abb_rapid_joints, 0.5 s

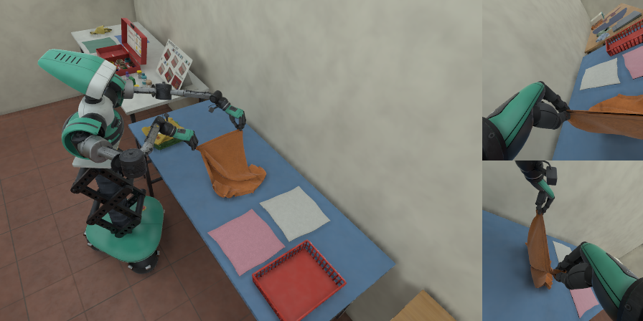R joints 104 41 -103 128 35 -83 96, 486 -59 288, 35 -2 -94, 94 -2 35, 0, tips 14 39 125, 22 50 126, 4 49 126, -12 47 121, -27 49 110. L joints 77 21 -57 55 65 -44 -5, 743 89 290, 31 -17 -94, -81 46 -35, 0, tips 17 -39 125, 22 -51 126, 8 -49 125, -13 -47 122, -27 -49 109. Torso joints 307. Base. Camera 568 -1287 1395, 10 71 -70, 99 -7 7
T_ROB_R: MoveAbsJ [104.4,40.6,-102.7,127.5,34.9,-83.0,96.0], vmax, fine, tool0;
T_ROB_R: g_MoveTo 0.0;
T_ROB_R: Set_thumb [13.8,39.3,124.8];
T_ROB_R: Set_index [22.4,50.3,125.7];
T_ROB_R: Set_middle [4.3,48.9,126.1];
T_ROB_R: Set_ring [-12.5,47.0,121.2];
T_ROB_R: Set_little [-27.3,49.4,109.5];
T_ROB_L: MoveAbsJ [77.3,21.0,-57.3,54.7,65.3,-44.2,-4.7], vmax, fine, tool0;
T_ROB_L: g_MoveTo 0.0;
T_ROB_L: Set_thumb [16.8,-39.2,124.7];
T_ROB_L: Set_index [21.7,-51.0,125.9];
T_ROB_L: Set_middle [8.1,-49.1,125.4];
T_ROB_L: Set_ring [-13.0,-46.9,121.9];
T_ROB_L: Set_little [-27.3,-48.7,109.2];
Set_torso [307.0];
Set_base [0.0,0.0,0.0];

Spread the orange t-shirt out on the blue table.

T_ROB_R: MoveAbsJ [104.3,31.2,-102.0,126.8,35.9,-89.4,101.7], vmax, fine, tool0;
T_ROB_R: Set_thumb [20.7,79.9,101.5];
T_ROB_R: Set_index [17.7,26.0,112.6];
T_ROB_R: Set_middle [4.9,35.3,118.4];
T_ROB_R: Set_ring [-12.4,47.3,121.5];
T_ROB_R: Set_little [-27.1,49.8,109.5];
T_ROB_L: MoveAbsJ [73.1,30.7,-55.1,65.6,67.2,-45.1,-4.5], vmax, fine, tool0;
T_ROB_L: Set_thumb [21.1,-79.7,101.5];
T_ROB_L: Set_index [18.1,-26.0,112.9];
T_ROB_L: Set_middle [4.7,-38.1,119.2];
T_ROB_L: Set_ring [-13.0,-46.8,121.9];
T_ROB_L: Set_little [-27.3,-49.4,109.1];
